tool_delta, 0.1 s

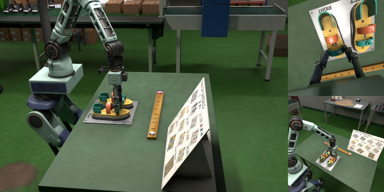R -144 717 1404, 0 100 0, 12 0 99, 59. Base. Camera 1616, -1 43 90, 100 3 0

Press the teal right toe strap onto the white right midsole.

R500500509500500500490
